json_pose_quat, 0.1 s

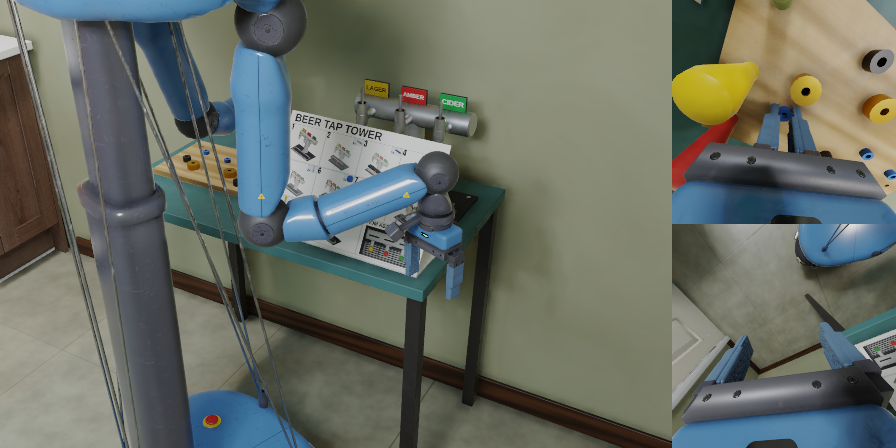R 290 -401 152, 1 -1 -100, 0 100 -1, 94. L 488 377 33, -1 -1 -100, -65 76 0, 17. Base. Camera -616 -1202 969, 55 66 -50, 76 -64 -1
{"right": {"position": [0.290, -0.401, 0.152], "rotation": [0.007, 0.000, 1.000, -0.006], "gripper": 0.094}, "left": {"position": [0.488, 0.377, 0.033], "rotation": [0.003, 0.344, -0.939, 0.002], "gripper": 0.017}, "base": [0.000, 0.000, 0.000]}

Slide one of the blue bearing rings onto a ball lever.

{"left": {"position": [0.490, 0.375, 0.050], "rotation": [-0.005, 0.340, -0.940, -0.003], "gripper": 0.000}}
